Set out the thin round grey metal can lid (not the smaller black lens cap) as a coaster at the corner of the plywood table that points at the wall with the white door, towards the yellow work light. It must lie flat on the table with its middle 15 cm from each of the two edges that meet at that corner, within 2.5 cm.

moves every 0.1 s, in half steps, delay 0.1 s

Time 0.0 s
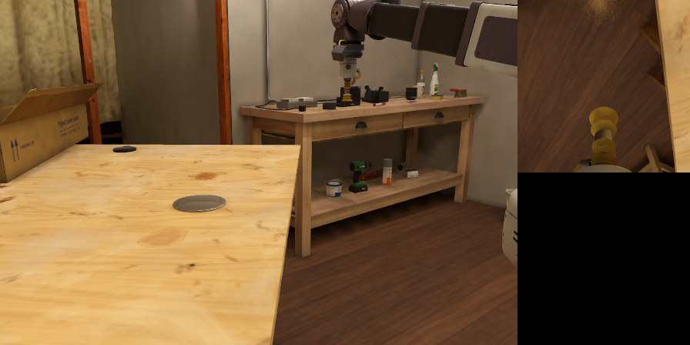C513 R550517498500600500401500517040e562474477

hold
R489502493
R469506485
R443510473
R420514463
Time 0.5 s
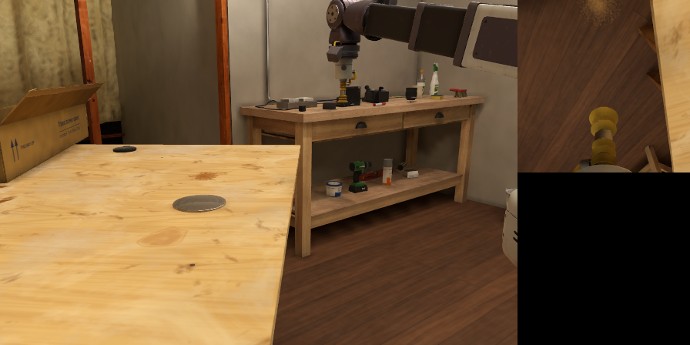C513 R544518495500600500401500517040e557475475

R409516459
R405518456
R407520456
R405522456
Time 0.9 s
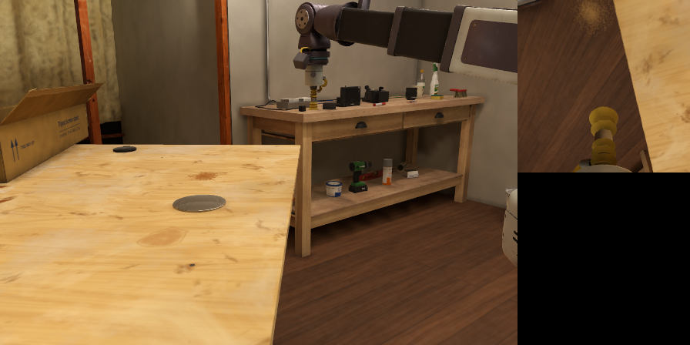C513 R525522486500600500401500517040e540478467

R405524456
R407524456
R407526456
R407528456
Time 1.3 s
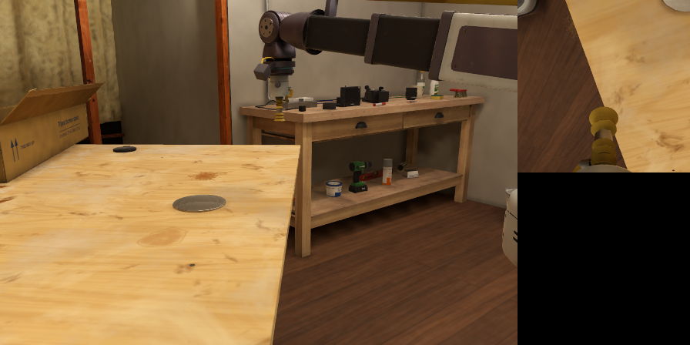C513 R505527477500600500401500517040e522483460

R411530457
R411532457
R411538459
R413542460
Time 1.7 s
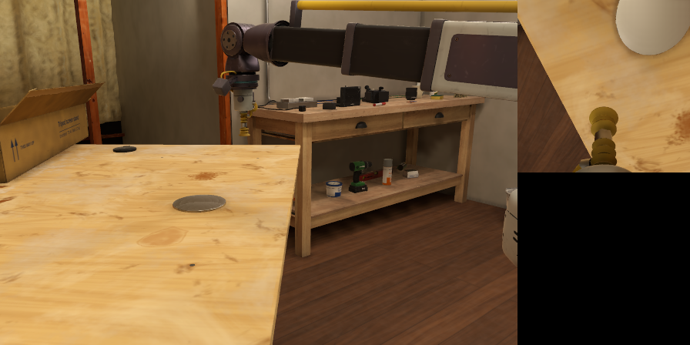C513 R486534468500600500401500517040e505489453

R417548460
R421556461
R433560468
R452560477
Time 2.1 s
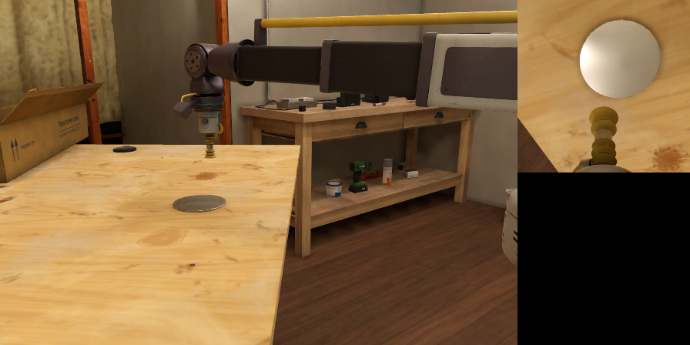C513 R470546461500600500401500517040e490498447

R472552487
R487542493
R494526499
hold
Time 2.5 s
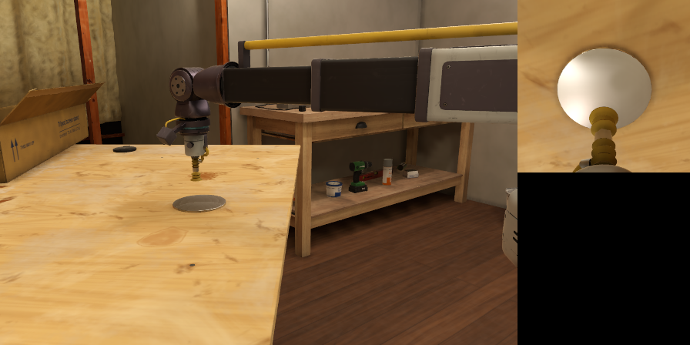C513 R466555459500600500401500517040e487506446

hold
hold
hold
R505522505500500500460
R508544512
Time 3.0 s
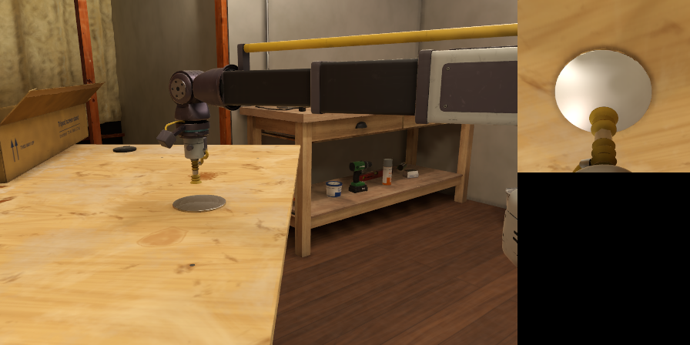C513 R466556459500600500401500517040e487508446

R506552512
R503544505
R500532500
R500524500
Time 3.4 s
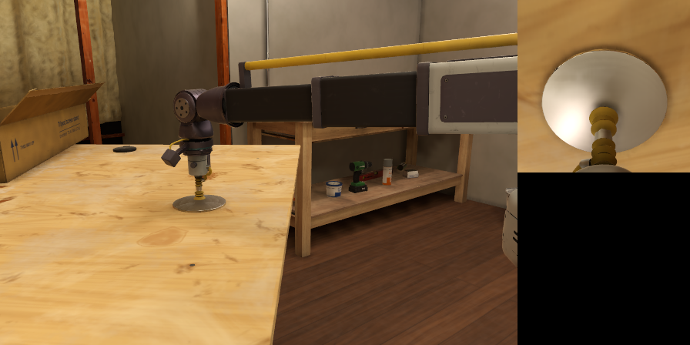C513 R467566461500600500401500517000e487516447

hold
hold
hold
R500490498
R501474496
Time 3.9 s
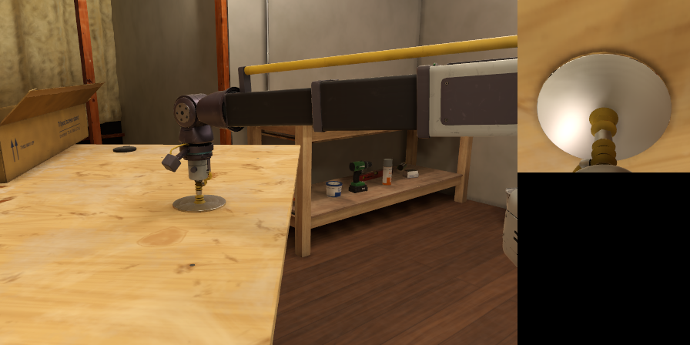C513 R467566461500600500401500517000e487516447

R501450486
R501442476
R501458480
hold
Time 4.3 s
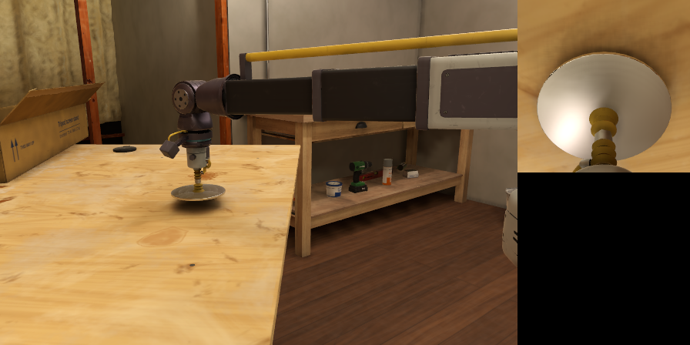C513 R467557457500600500401500517000e488508444

hold
R500500500
hold
R499494485
R501488461
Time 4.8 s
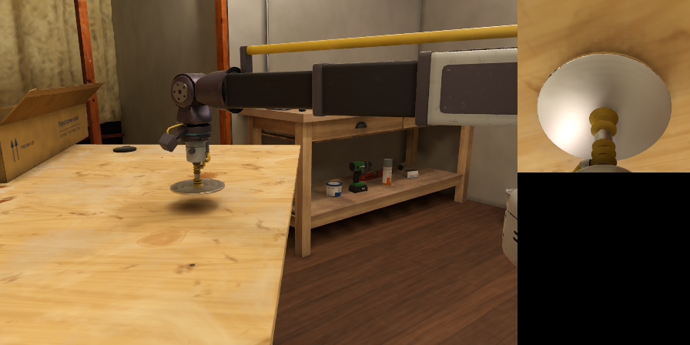C513 R467556457500600500401500517000e488507443

R501482433
R503480408
R503482396
R502484392
